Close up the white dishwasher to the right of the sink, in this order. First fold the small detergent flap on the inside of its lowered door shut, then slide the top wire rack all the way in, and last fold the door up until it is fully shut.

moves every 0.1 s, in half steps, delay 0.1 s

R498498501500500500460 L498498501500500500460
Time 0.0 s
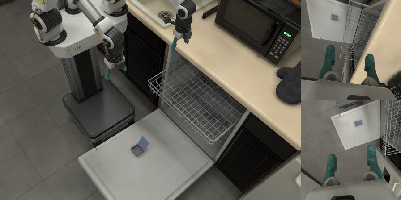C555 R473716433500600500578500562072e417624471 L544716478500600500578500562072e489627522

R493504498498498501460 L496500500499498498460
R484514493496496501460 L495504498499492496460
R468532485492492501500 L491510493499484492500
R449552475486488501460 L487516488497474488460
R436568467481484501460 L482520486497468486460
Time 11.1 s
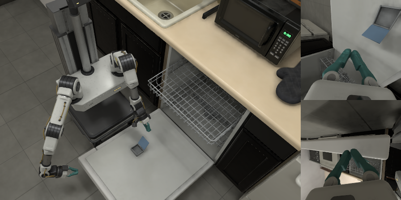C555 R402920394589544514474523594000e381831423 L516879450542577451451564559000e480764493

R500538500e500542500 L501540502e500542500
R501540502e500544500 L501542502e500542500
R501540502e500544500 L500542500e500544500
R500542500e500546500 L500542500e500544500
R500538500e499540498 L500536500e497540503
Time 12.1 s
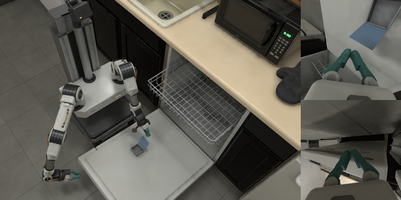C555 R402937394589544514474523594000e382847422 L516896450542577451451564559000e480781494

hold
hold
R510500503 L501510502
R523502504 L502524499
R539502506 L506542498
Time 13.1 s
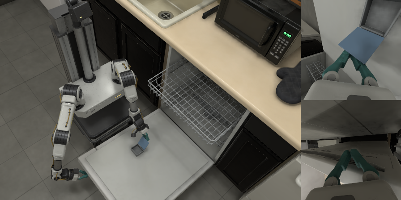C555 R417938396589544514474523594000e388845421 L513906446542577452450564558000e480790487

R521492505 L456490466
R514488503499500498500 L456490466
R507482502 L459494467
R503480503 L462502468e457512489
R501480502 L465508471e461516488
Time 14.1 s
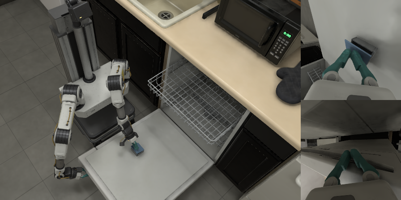C555 R421934397589543514474523594000e392839419 L496908431542577452450564558000e463794482

R500496500500500500500 L493512494e493514494
L494512496e495514493
L494512496e497514493
L494512496e497514493
L494514496e499516492
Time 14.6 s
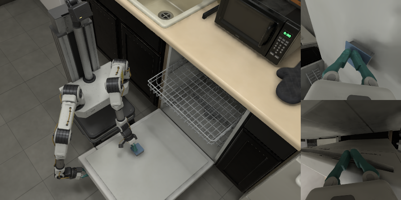C555 R421934397589543514474523594000e392839419 L495911430542577452450564558000e462798481

L494516496e500514494
L494514496e500514494
Le498514494
hold
hold
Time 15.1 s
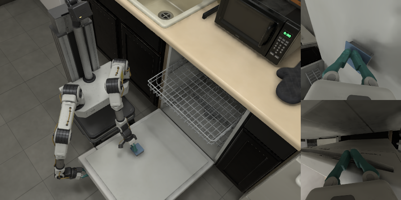C555 R421934397589543514474523594000e391840419 L494912430543576452450565558000e461799480

L495500498
L500482500
L512452502498498494500
L529420508498494484500
L542404509499490475500
L554400511500486468500e436468534
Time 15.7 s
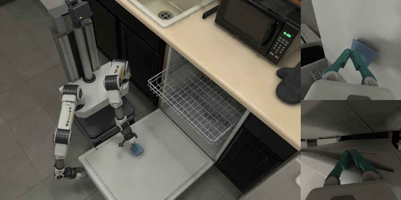C555 R421934397589543514474523594000e391839419 L496904430546574452452567557000e459793483

L559398513504486462500e442474532
L559396513508490460500e460474531
L562392514512492461500
L561394513515494462500
L560394515518496463500
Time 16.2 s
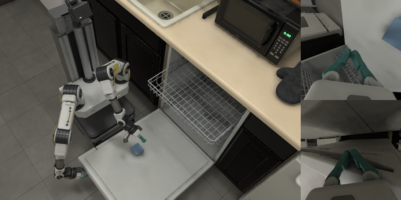C555 R421934397589543514474523594000e391839419 L510878432570558460470576557000e448784492

L557398514523498465500
L555404515527500470500
L555406513529500471500
L550410513531502475500
L546416512534502476500
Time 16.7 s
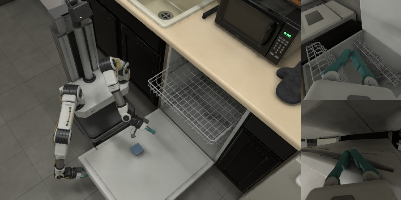C555 R421934397589543514474523594000e391839419 L525853436585544471490568572000e453775500

L545420510534500478500
L542424509535498480500
L540428510536498482500
L537430511536498483500e507494506
L537432511536496483500
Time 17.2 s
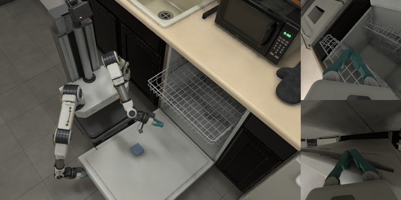C555 R421934397589543514474523594000e391839419 L535834438592535482500544590000e458771505

L534434510537494485500
L534440510535492486500
L530444510533492487500
L528452511529492486500
L527460513523494489500
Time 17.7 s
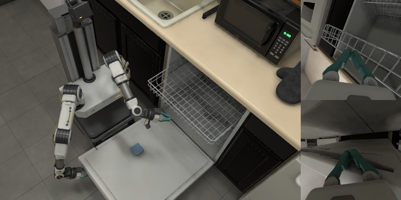C555 R421934397589543514474523594000e391839419 L544818440596527497499514599000e460771504

L529472519516496492500
L530480522511496496500
L534488527
L535494529
L537500533
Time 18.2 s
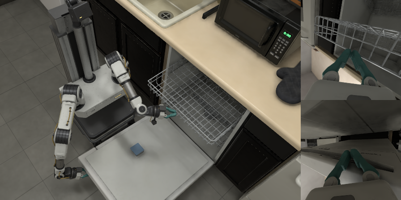C555 R421934397589543514474523594000e391839419 L552812444598521505495500600000e463771504

L541498540
L557498551
L569498561e514496509
L576500567
L576500569
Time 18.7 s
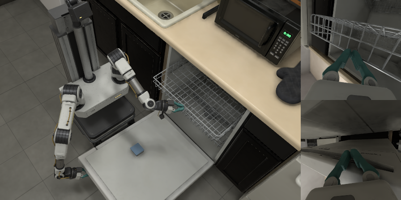C555 R421934397589543514474523594000e391839419 L564812455598521505495500600000e466769507

L578498572
L577498571
L577498571
L576500569
L567498560
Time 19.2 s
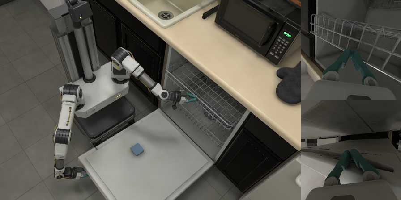C555 R421934397589543514474523594000e391839419 L584812472598521505495500600000e472769508

L554498550
L540498536e516510487
L527500526
L520500518
L517498517
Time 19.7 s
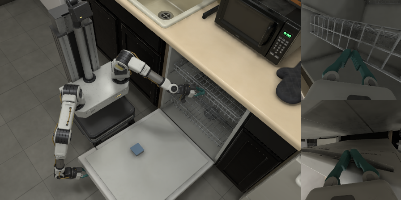C555 R421934397589543514474523594000e391840419 L596812483598521505495500600000e478771506

L517498517
L514498514
L511498513
hold
hold
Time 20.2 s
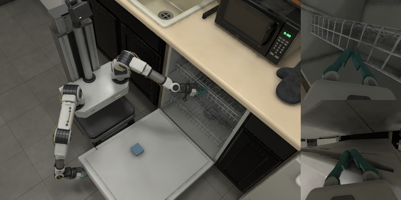C555 R421934397589543514474523594000e391839419 L598812485598521504496500600000e479771506

R501484502 L501498504
R501466504502498499500 L488496492
R507436508505498496500 L462494470
R511412511506496493500 L436492448
R516392513508496493500 L421490435
R519384516510494492500e510404505 L414488429499500498540
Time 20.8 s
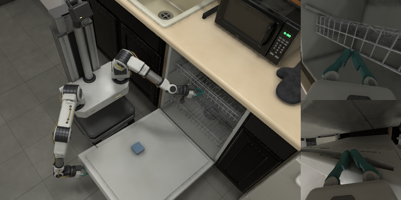C555 R422923398590541516473521594000e393830418 L592811479598521505495500600000e476770507

R523380519509494490500 L412478429499500496540
R523380521509494490500 L413466433500502494540
R526378522509496490500 L419444442499504492540
R527380526509496490500 L428426453499506486540
R530378527511494489500 L441404470496508480531
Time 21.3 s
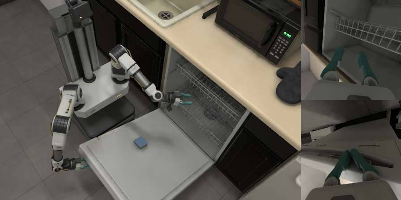C555 R427895403591534522471516594000e396806421 L571804462598517503497501600041e468766512

R533380530511494489500 L455392483496508478500
R534384532511494489500 L470384501497508475500
R537384535510494487500 L480378510496510474500
R540386536508494488500 L490378517495510472500
R543388539509496490500 L493378520495510472500
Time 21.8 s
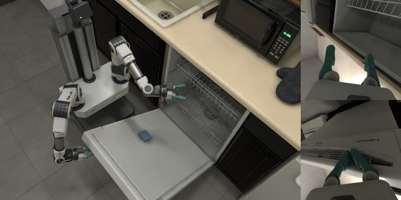C555 R435867410593524529468510594000e400786432 L560777458600499495505503600072e467761526

R547390542511496489500 L491376521495510472500
R547394544510494487500 L491376521495510472500
R550396545508494488500 L491376521495510472500
R553398548509496490500 L492376523495512472500e517500538
R556402549509498490500 L490378523496512474500e518502534
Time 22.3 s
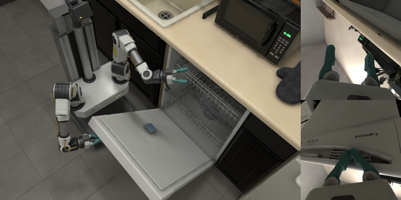C555 R447841420593514534465506594000e402770450 L558747462596476487514504599072e471760538

R557404553508498488500 L489378521495512472500e512502525
R560408554508500488500 L489378521495510472500e505500513
R562410555509500490500 L489376521495510472500e504500505
R563412557507500491500 L490376523495510472500
R567416560507498491500 L489378521495510472500
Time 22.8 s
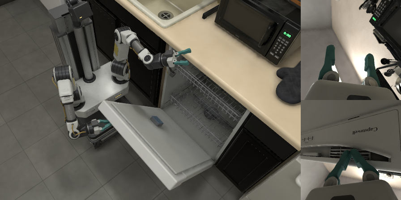C555 R462819433594504534466502594000e400761470 L556717467587455480524503597072e473760544

R569420561505498491500 L488386520496510474500
R569424561506498493500 L488398520498510477500
R572426562504500494500 L491426514498508484500
R575428565504500494500 L494450511497504488500
R578432566504502494500 L496474506499502492500
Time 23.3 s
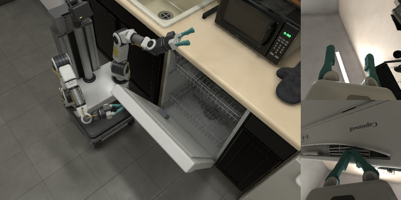C555 R479800448594497535465499594000e395759487 L554691471575438475532501595072e471760538

R578438566504502494500
R580442567502502495500
R581444569502504495500 L499498503
R582448571505504496500
R584452572505506496500
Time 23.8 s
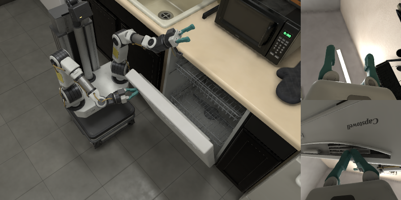C555 R498785464594491533467497594000e393760493 L554688472572436475533500594072e471760536

R587456573503506497500
R587460573503506497500
R587464573505504496500
R587468573504504494500
R587472573502506495500
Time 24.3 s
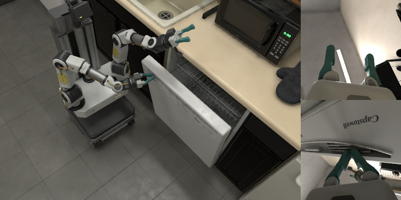C555 R519774483595487528471494595000e398759489 L553688472572436475533500594072e471760536

R583478568503506497500
R568484557504504499500
R554488543502504499500
R537494528
R528498521500502500500
